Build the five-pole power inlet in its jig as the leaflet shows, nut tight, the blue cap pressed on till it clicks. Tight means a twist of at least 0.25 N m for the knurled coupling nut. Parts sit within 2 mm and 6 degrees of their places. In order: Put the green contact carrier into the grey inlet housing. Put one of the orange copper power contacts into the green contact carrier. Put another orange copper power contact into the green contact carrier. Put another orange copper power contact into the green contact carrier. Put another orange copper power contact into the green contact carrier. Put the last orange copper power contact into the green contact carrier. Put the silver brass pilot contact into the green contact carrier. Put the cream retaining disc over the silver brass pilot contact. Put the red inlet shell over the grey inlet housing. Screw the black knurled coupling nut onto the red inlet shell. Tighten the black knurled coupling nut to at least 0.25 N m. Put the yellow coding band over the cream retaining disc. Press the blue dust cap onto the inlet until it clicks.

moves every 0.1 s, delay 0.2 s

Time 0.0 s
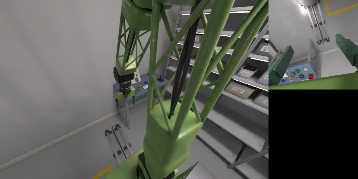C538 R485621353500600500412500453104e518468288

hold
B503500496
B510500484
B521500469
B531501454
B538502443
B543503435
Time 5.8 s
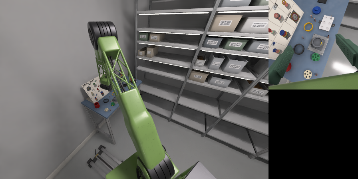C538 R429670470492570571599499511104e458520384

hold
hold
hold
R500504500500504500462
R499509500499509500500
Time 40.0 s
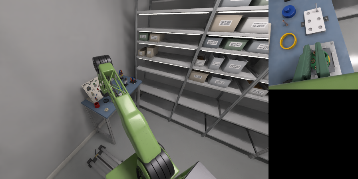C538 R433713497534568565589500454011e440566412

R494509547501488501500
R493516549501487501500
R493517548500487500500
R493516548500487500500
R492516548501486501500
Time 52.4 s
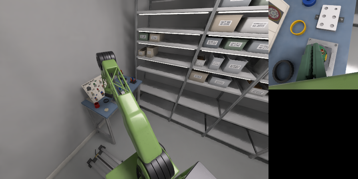C538 R430715492505569572600500493003e446563413

R500501500
hold
hold
R500501500500500500510
R500501500500500500506
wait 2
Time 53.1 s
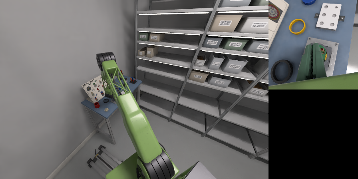C538 R430716492505569572600500493010e446563413

R501499501
R501493500
R500489500
R500488500
R500489500500500500533
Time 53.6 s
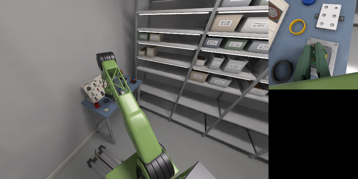C538 R430714492505569572600500493012e447561412

R500488500
R500490500
R500495500
hold
hold
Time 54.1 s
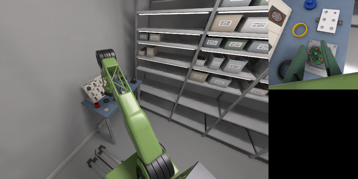C538 R430708492505569572600500493045e448557410

hold
hold
R495505490499498500517
R489510479499497500500
R483515468499495500500
R479519461499493500500
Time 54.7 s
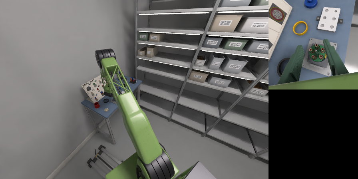C538 R428710487503570572600500496055e445557409

R478521458499493500500
R478521457499493500500
R478521457499493500500
R478520457498493500500
R478520458498493500500
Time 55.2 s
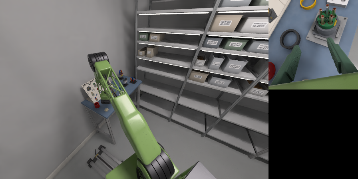C538 R415722462493571570600500510062e432563404

R479520459499493500500
R483516468499495500500
R489510478499497500500
R495505489
R499503497500499500500
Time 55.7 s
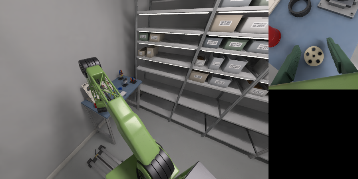C538 R406730445487572568598500519062e419569397

R500501500
hold
R500501500
R500506500
R500512500
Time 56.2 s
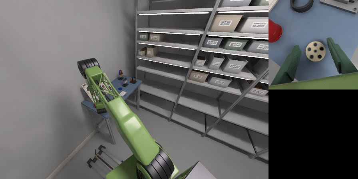C538 R406731445486572568598500520062e419570397

R500512500
R500509500
R500504500
R500502500
R500500500500500500460
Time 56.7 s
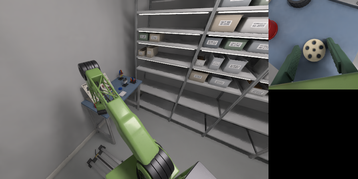C538 R406736445486572568598500520062e417575399

R500500500500500500460
R500500500500500500460
R500500500500500500460
R500500500500500500490
R500500500500500500490
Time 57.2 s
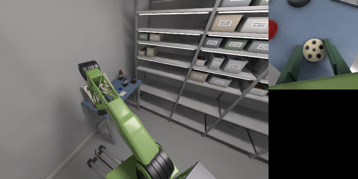C538 R406736445486572568598500520050e417575399

R500500500500500500490
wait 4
R502489503
R505478508500501500500
R511472520499503500500
R517474533499505500500
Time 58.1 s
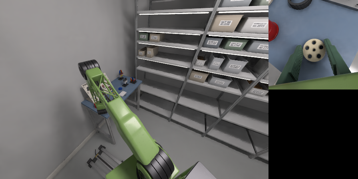C538 R407731446487572568598500519049e420570398

R520476539500506500500
R521476540501507500500
R521476540501507500500
R521477540500506500500
R521478540500506500500
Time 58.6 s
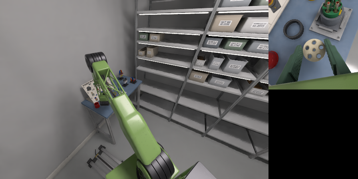C538 R417718466494572569600500508049e435559403

R521478540500506500500
R520481538500506500500
R518486534500506500500
R512499523
R506510511
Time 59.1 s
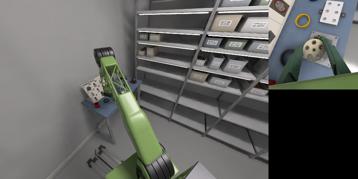C538 R428707487502573569600500497049e448554408

R502510504501501500500
hold
hold
hold
R500504500
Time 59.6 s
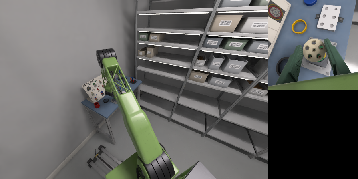C538 R430710491503572569600500495049e449557411

R500508499500501500500
R500510500
R500510500
R500512500
R500515500
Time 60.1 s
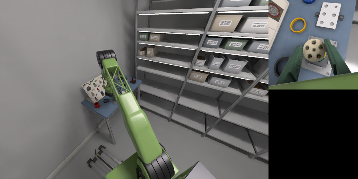C538 R430714490504572569600500494049e447560412

R500515500
R500513500
R500508499
hold
hold
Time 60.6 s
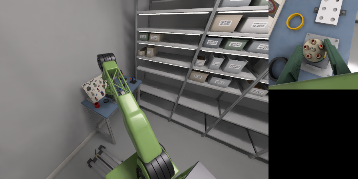C538 R430720490504572569600500494049e446566414

hold
R500502500499500500512
hold
hold
hold
R500493500
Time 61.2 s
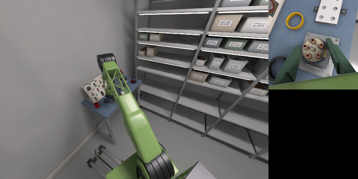C538 R430721490504573569600500494062e446566414

R500482500
R500468500
R500457500
R492457495500499500500
R478465488500497500500
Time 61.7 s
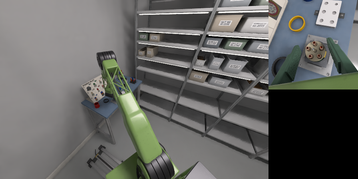C538 R430711490504573569600500494062e449555410

R466480482501496499530
R459496478501495499500
R456507476500494500500
R455510476500493500500
R455510476501493500500
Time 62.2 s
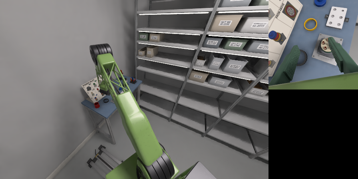C538 R414699482499572569600500501080e439548399

R455510475501494501500
R456511475500494501500
R456510475500493500500
R455510475501493500500
R455509476501494500500
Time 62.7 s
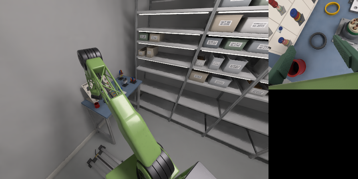C538 R387706466490571569599500515092e423553390

R464511480500495500500
R477514486500496500500
R488513493
R495506498
hold
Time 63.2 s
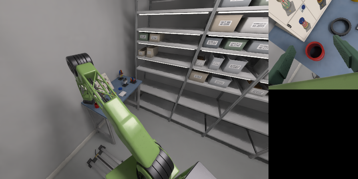C538 R371711457484571569597499523092e412560384

hold
hold
R500506504500500500484
R500512508
R500516508
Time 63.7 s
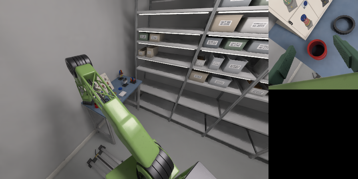C538 R371713458484571569597500523089e412561385

R500515504
R500516501
R500520500
R500522500
R500522500
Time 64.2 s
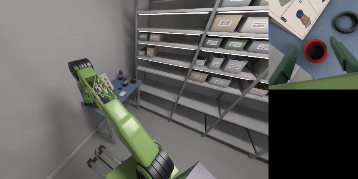C538 R371722460484571569597499523076e410569388

R500519500
R500513500
R500506499
R500502500
hold
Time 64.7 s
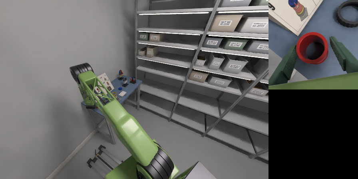C538 R371731460484571569597500523076e408577390

R500500500500500500460
R500500500500500500460
R500500500500500500460
R500500500500500500460
R500500500500500500490
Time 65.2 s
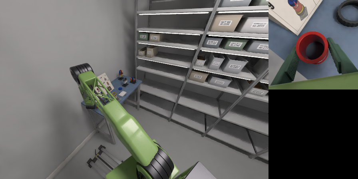C538 R371731460484571569597500523059e408577391

R500500500500500500490
R500499500500500500490
hold
hold
hold
hold
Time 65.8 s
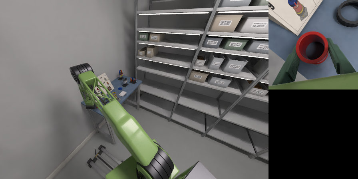C538 R371731460484571569597499523058e408577391

hold
R502488501
R507475504
R520469510500502501500
R533472517500503500500
R541477521500503500500
R543480522500503500500
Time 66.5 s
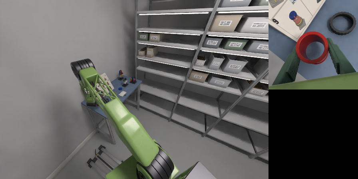C538 R381718465486571569598500520058e415566392

R544483523500504500500
R545483523500504500500
R545483522500504500500
R545483522500503500500
R544483523500504499500
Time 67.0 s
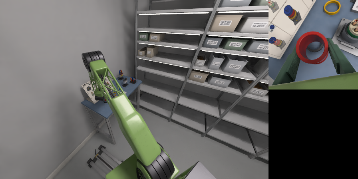C538 R406708478490571570599500514058e433556400

R544483523500504499500
R542486522500503500500
R538491519500503500500
R525503513
R512512506500501500500
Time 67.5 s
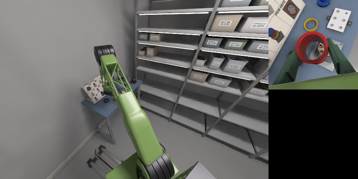C538 R426702489494571570600500508058e451549407

R504511502
hold
hold
hold
R500510500
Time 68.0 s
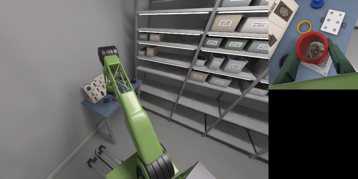C538 R430705490495571570600500507058e452552410

R500518499
R499519500
R500515500
R500512500
R500510500
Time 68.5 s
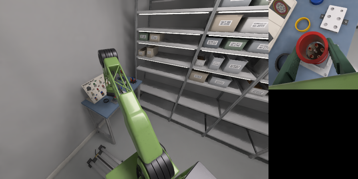C538 R429712490495571570600500507058e451558413

R500509499
R500508499
R500509500
R500508500
hold
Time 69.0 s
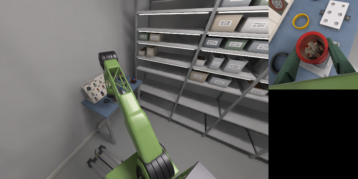C538 R429718490495571570600500507058e449563415

R501502500
hold
hold
R500502500500500500513
hold
hold
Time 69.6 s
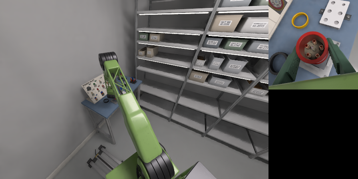C538 R430719490495571571600499507061e449564415

hold
R500493500
R500482500
R500467500
R499456500
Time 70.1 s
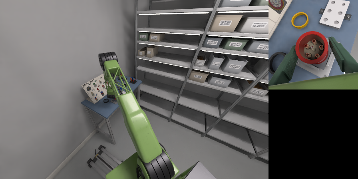C538 R430717490495571571600500507071e450561414

R496459499497501500518
R491471498493503500500
R487482498491504499500
R487492498491504499500
R488501498491503500500
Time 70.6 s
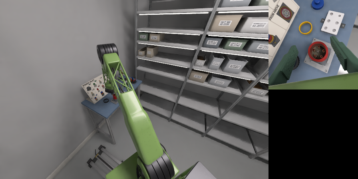C538 R426698489498576565600499504089e452545405

R489506498492502500500
R489506498493503500500
R489505497493502500500
R490505498493501500500
R491505499493501501500
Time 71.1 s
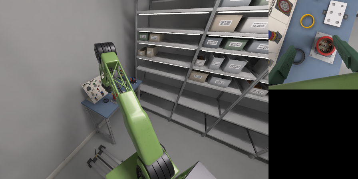C538 R420699488501585553600499499089e449546404

R491505498494500500500
R490505498494500500500
R490505498493500500500
R490504498493499500500
R490505497493498500500
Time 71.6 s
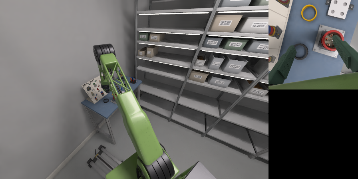C538 R415702487501590543600499498089e447549405

R489505497493497500500
R489506498493497500500
R488506498492497500500
R485506496491494500500
R483507496489492500500
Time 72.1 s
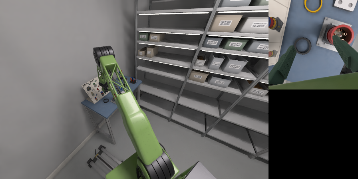C538 R409705486500595531600499502089e446553407

R481508496488490499500
R480510496487488499500
R481515495488488499500
R484524496489490498500
R489534498492493498500
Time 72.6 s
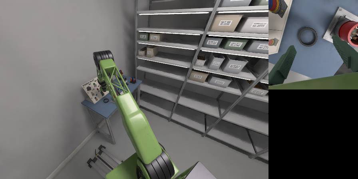C538 R398710484499600508597500522089e441564411

R494540499496496499500
R499536500
R500529500
R500518500
hold
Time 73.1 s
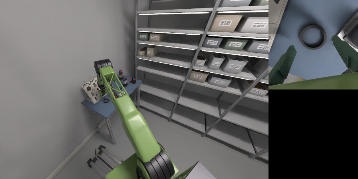C538 R395727483500600500596500529089e437581416

hold
hold
R500502500
R500509500
R501515499
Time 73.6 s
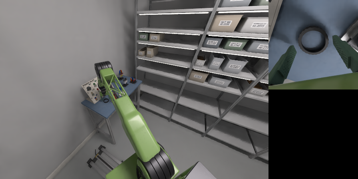C538 R395730483500600500596500529089e437582417

R501516500
R500512500
R500506499
R500502499
hold
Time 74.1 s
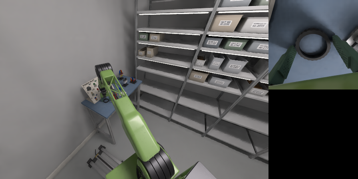C538 R395737483500600500596500529089e436587418

R500501501500500500460
R500500501500500500460
R500500500500500500460
R500500500500500500460
R500500500500500500490
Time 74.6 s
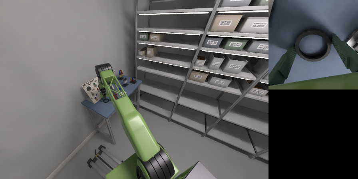C538 R395737483500600500596500529077e436587418

R500500500500500500490
R500500500500500500490
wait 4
R500489500
R500476500
R500463499
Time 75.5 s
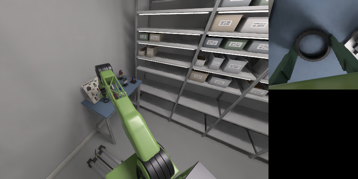C538 R396737483500600500596500529076e436586418

R502458500
R510456501
R520459502500502500500
R532469504500503500500
R540480504499503499500
